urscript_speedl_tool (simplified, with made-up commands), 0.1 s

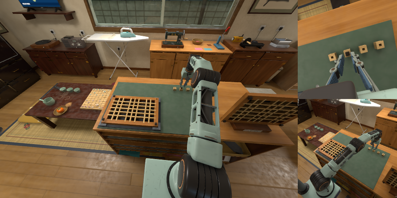R 325 611 738, 1 98 17, 100 1 -8, 26. Base. Head 5 48. Camera 695, 0 74 67, 100 0 0

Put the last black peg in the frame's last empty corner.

speedl(in_tool([-0.005, 0.000, 0.056, 0.00, 0.00, 0.00]), a=5)
rq_move(207)
set_base([0.000, 0.000, 0.00])
set_head([0.00, 0.00])
